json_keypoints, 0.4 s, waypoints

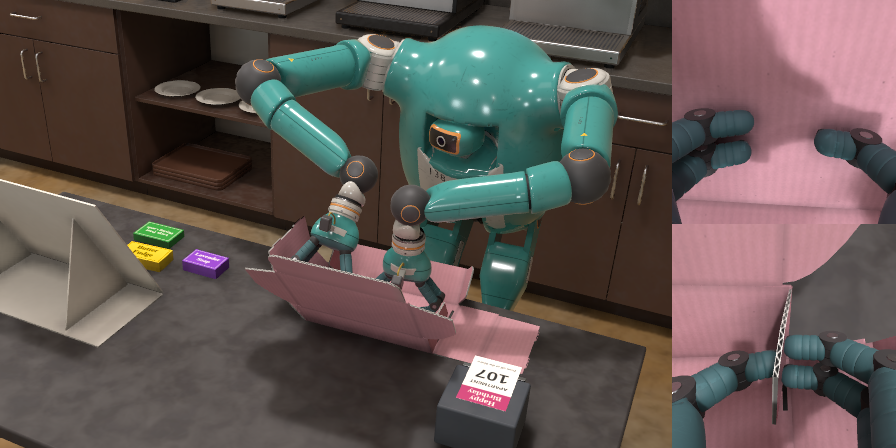R 615 -107 62, 67 -6 -74, 6 -99 12, 0, tips 0 -10 129, 12 8 129, -12 5 130. L 528 40 1, 1 0 -100, 10 -100 0, 40, tips 0 29 128, 12 -27 129, -12 -29 129. Base. Camera 1756 504 910, -79 -39 -48, -45 89 1
{"right": {"points": [534.8, -99.8, 151.0, 614.0, -96.7, 60.5, 615.1, -116.5, 63.0], "thumb": [0.0, -9.8, 129.5], "index": [11.5, 7.7, 129.5], "middle": [-11.5, 4.8, 130.3]}, "left": {"points": [527.0, 40.2, 120.5, 530.4, 10.5, 0.6, 524.8, 69.9, 0.5], "thumb": [0.0, 28.7, 127.9], "index": [11.5, -27.0, 128.7], "middle": [-11.5, -29.3, 128.5]}, "base": [0.0, 0.0, 0.000]}

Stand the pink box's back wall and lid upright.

{"right": {"points": [509.1, -102.9, 125.1, 586.2, -98.0, 32.8, 587.4, -117.8, 34.9], "thumb": [0.0, 2.3, 121.2], "index": [11.5, -5.7, 122.4], "middle": [-11.5, -4.6, 124.5]}, "left": {"points": [528.7, 42.0, 114.3, 532.1, 10.2, -5.7, 525.8, 73.7, -5.8], "thumb": [0.0, 30.1, 129.4], "index": [11.5, -29.2, 130.4], "middle": [-11.5, -30.4, 130.4]}, "base": [-0.1, 0.1, 0.000]}
